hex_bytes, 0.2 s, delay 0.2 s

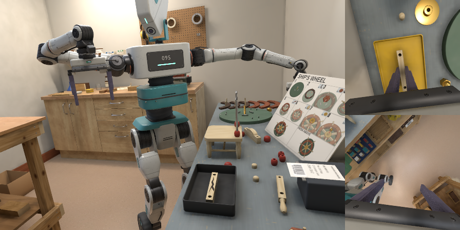R -334 146 915, 0 100 0, -91 0 -41, 128. L 695 373 1261, 0 100 0, -96 0 28, 17. Base. Camera 392, -2 25 97, 100 9 0

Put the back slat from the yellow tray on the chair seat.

80080080080080080000080B810658800800800FFF800800800
